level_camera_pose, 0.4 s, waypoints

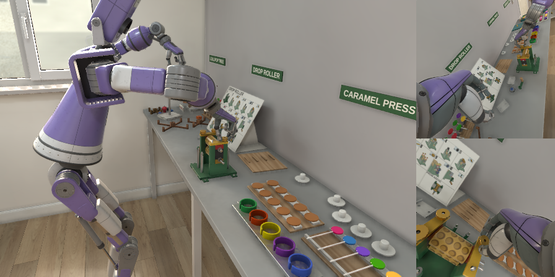R 70 418 1136, -1 100 0, 93 1 36, 19, tips 14 31 124, 24 65 125, 6 64 125, -10 43 56. L -175 197 1608, 0 100 0, -94 0 34, 34, tips 15 -22 124, 24 -71 125, 6 -71 125, -10 -40 66. Base. Camera 592, 0 35 94, 100 -1 0
R518605534499600500593501536019t500500500i500500500m500500500r500500500 L456549652500600500406500534034t500500500i500500500m500500500r500500500 B500500500

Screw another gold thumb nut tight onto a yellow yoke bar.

R518605534500600500583500444004t504517494i499491497m500493497 Lm500499500r500500499
